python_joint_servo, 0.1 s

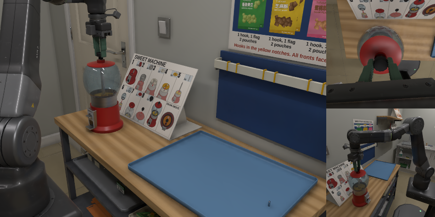R joints -44 38 53 0 88 -140, 528 362 319, 0 0 -100, 8 -100 0, 30. Torso joints 455. Base. Camera -74 -699 560, 61 70 -37, 75 -66 0
arm.servo_j([-0.768, 0.668, 0.931, 0.000, 1.540, -2.450])
arm.gripper.move(0.030)
torso.move(0.455)
base.move(0.000, 0.000, 0.000)

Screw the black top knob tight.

arm.servo_j([-0.768, 0.667, 0.933, 0.000, 1.537, -2.158])
arm.gripper.move(0.000)
